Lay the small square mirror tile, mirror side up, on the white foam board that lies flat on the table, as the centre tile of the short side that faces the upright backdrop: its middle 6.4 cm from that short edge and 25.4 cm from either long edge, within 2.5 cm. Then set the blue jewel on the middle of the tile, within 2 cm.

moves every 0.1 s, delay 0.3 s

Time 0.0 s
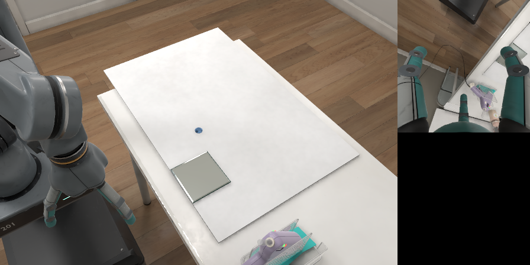C551 R455645326500600500585500553142t500418647i571541647m429541647e389567365

R499499500
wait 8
R501500500t500501500i499500500m501500500
R506504506t500505500i496498500m504498500
R513509513
R522516524t500503501i496497502m504497502
R531521532t500511503i486491504m514491504
R537525539t500503501i495497501m505497501
R541528543t500508502i488494502m512494502
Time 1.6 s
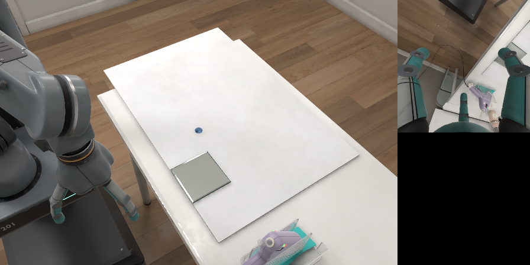C551 R458647328500600500585500553138t500423647i567539647m433539647e390567365

R542529545t500494498i507505497m493505497
R543529545i508505497m492505497
R543529545
R543529545t500498499
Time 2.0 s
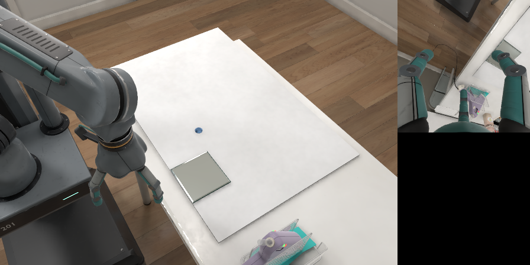C551 R471656342499600500585501553118t500430649i556533650m443533650e399569366

R543529545
R542529545
R542531544i501500500
R541533543
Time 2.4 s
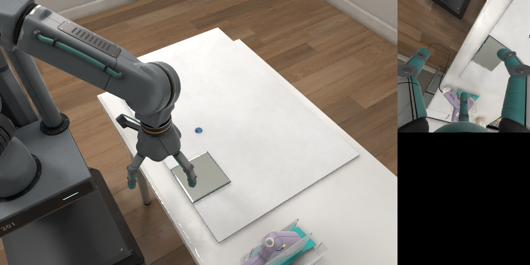C551 R485666357499600500585501553136t500423647i565538647m435538647e412573369

R537538538
R531542532
R520541521
R511535511
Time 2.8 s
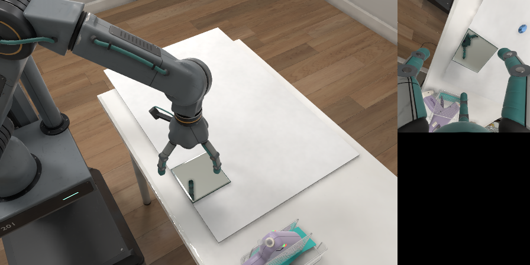C551 R500678373499600499585501553137t500423647i566538647m434538647e427581374

R504524504
R501514500
R500506499
hold
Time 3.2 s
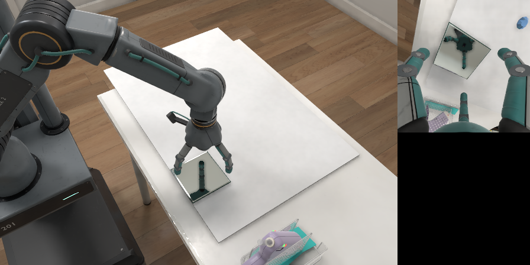C551 R507691380499600500585501553137t500423647i566538647m434538647e438590378

hold
R499499500
hold
hold
hold
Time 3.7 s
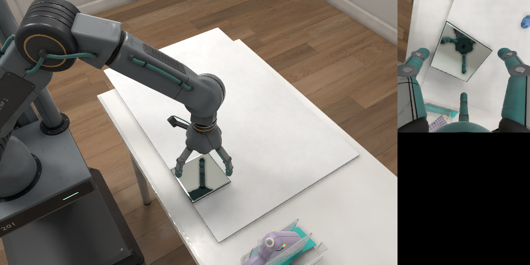C551 R507694380500600500585500553137t500423647i566538647m434538647e439591378

R499498499
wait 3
R499508498
R499518497
R499528496
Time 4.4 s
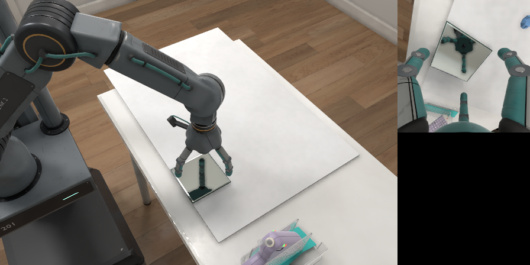C551 R507694380500600500585500553137t500423647i566538647m434538647e439591378

R499530496
R499526497
R499518499
R499509500
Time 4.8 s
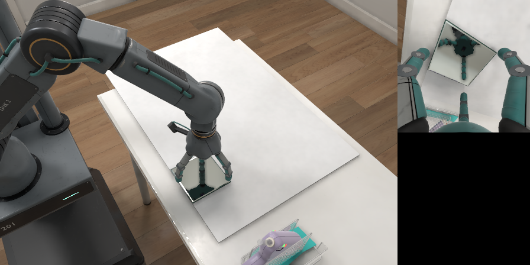C551 R507700379500600500585500553137t500423647i566538647m434538647e441593378

hold
hold
R507501500
R515501499i499500500
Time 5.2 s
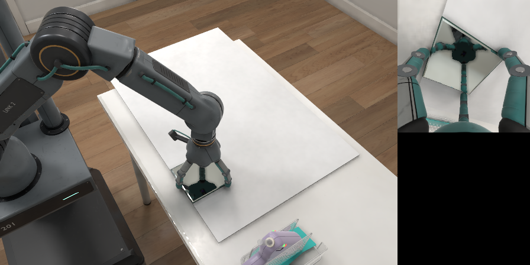C551 R507706379500600500585500553137t500423647i567538647m434538646e444596377

R527501499t500501500
R534500499
R536500499499500499500
R535499499499500498500t500502500
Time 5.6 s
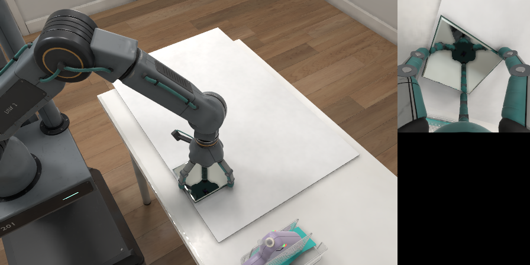C551 R510706379500600500585500553138t500422646i568538646m434538646e445597377

R532498499498500496500i497501501
R531498499497500494500
R530497500496500493500i496500501
R530497500496500493500t500501501
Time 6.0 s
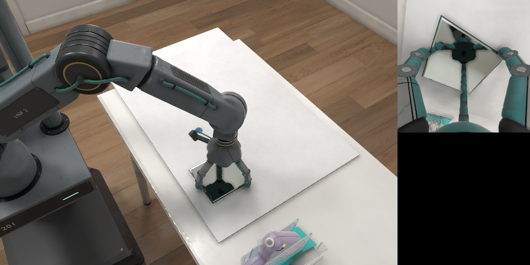C551 R522706379500600500585500553138t500423646i568538646m433539646e452605377

R530497500496500492500
R530497500496500492500
R529496500495500491500t500502501
R529496500495500491500
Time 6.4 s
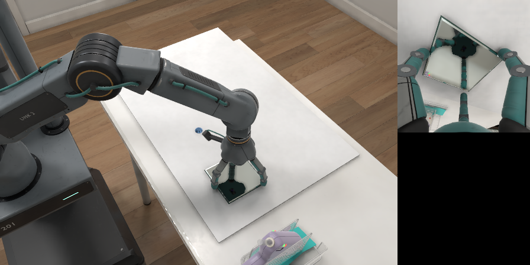C551 R533706379507600496585496553137t500423646i566539646m434538646e455610378

R529496500495500491500i499499501
R529497500496500491500
R529497500496500492500t500502500
R529497500496500492500
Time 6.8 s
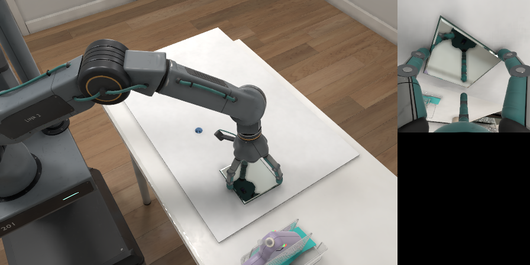C551 R543705379517598491584491553137t500423647i565539647m434538646e458615380

R530497500497500493500i500498500
R529498499497500494500
R526499499498500495500
R521498499
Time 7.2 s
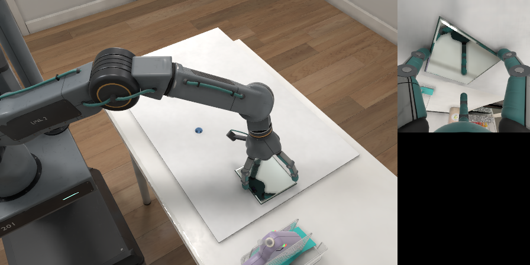C551 R553704379525596486583486554137t500424647i565539647m434538646e461621382

R513494500
R507488500
R502477500i500501500
R500470500t500499500
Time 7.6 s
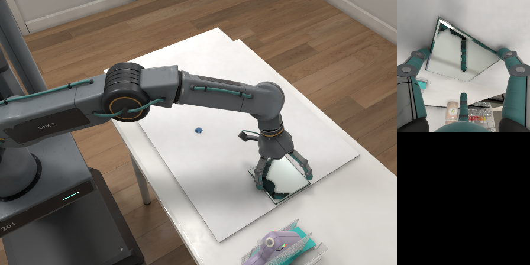C551 R562703379530594484582483554136t500424647i566538647m434538646e465631383

R499468499
R499473499
R499482499
hold
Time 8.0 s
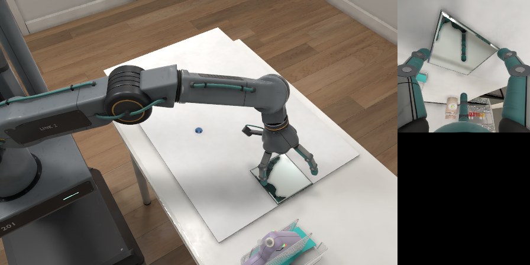C551 R564696379530594484582483554136t500424647i566538647m434538646e466634383

hold
hold
R494499503500499501500t500506500i495497500m505497500
R489499507501498503500t500512500i490494500m511494500
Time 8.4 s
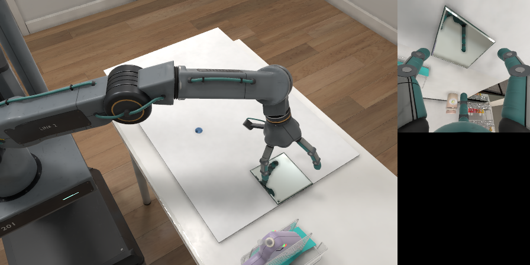C551 R563690378530594484582483554137t500424647i566538647m434538646e466633382

R483499511501497504500t500511500i490494500m510494500
R478500515502497505500t500507500i491494500m510494500
R472499519502496505500t500504500i490494500m510494500
R467499523502496506500t500504500i490494500m510494500
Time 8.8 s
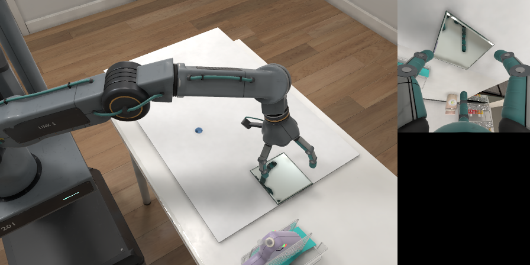C551 R562690379529594484582484555124t500430647i561535647m439535647e465631383

R461499526502495507500t500506500i490494500m510494500
R458500529502495507500t500508500i490494500m510494500
R456500530503495507500t500509500i490494496m510494496
R455500531503495508500t500509500i490494492m510494492
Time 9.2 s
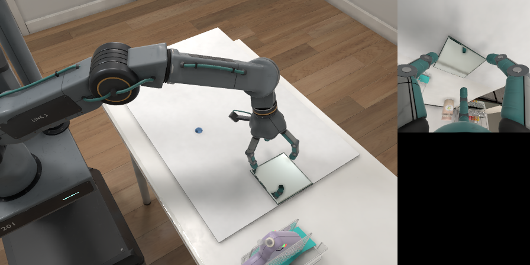C551 R552691387524596488580488559097t500439647i547527647m453527647e460620385

R455500531503495508500t500508500i488493487m512493487
R456500531503495508500t500510496i490494490m510494490
R456500531503495507500t500512491i491495494m508495494
R456500530503495507500t500512489i497499498m503499498
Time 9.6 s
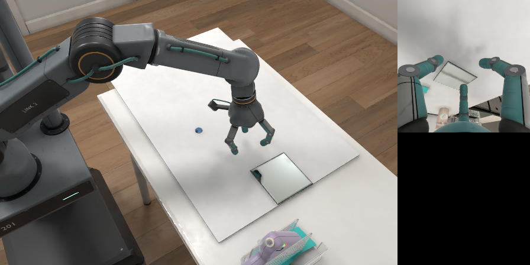C551 R537691397516598492577493563069t500450647i534519641m467519641e453609389

R456500530503496507500t500513490i497499499m503499499
R457501529503496507500t500510494
R460503528503496506500t500504501i496498499m504498499
R464506524503496505500t500501502i489493494m511493494
